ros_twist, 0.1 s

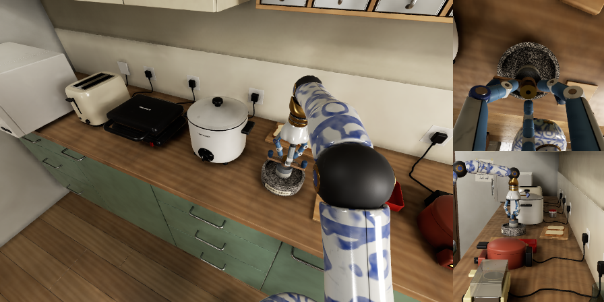R 554 239 129, 0 0 -100, -29 -96 0, 38, tips 0 -28 146, 23 13 146, -23 13 147. Base. Camera 13 191 628, 64 35 -69, 48 -88 0

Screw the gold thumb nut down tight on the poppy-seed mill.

twist: {linear: {x: -0.002, y: -0.004, z: 0.003}, angular: {x: 0.00, y: 0.00, z: 2.03}}
gripper: {position: 0.042}
thumb: {thumb_x: 0.000, thumb_y: 0.000, thumb_z: 0.000}
index: {index_x: 0.000, index_y: 0.000, index_z: 0.000}
middle: {middle_x: 0.000, middle_y: 0.000, middle_z: 0.000}
cmd_vel: {linear: {x: 0.000, y: 0.000}, angular: {z: 0.00}}
